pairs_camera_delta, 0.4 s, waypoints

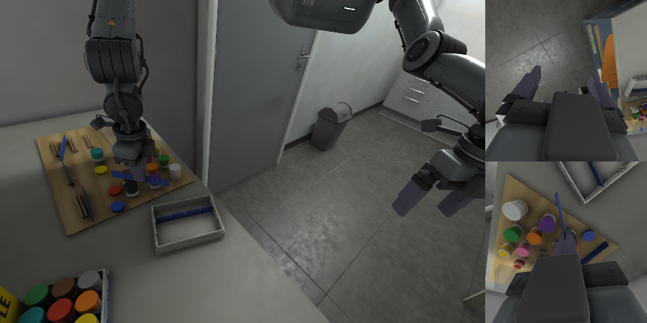R -271 36 592, -14 76 63, -10 63 -77, 1. L 351 89 433, -14 76 63, -99 -5 -16, 94. Base. Camera 527, 14 -76 -63

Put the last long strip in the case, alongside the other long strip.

R: position x=+129 y=+76 z=-52 rotation rx=+3.5 ry=-19.1 rz=-15.9 grip=-1 | L: position x=+0 y=+0 z=+0 | base forward=+0 left=+0 turn_left=+0.0
